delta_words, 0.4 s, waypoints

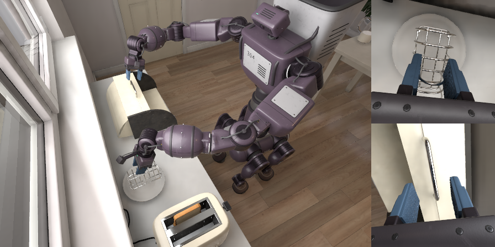R -294 692 932, -20 91 -36, -85 -34 -39, 49. L -215 802 446, -36 91 -18, -43 0 90, 34. Camera 951, -1 76 65, 100 2 0

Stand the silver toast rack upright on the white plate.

R right 0 tipaway 0 L left 10 down 1 near 6 tipaway 0 close 9
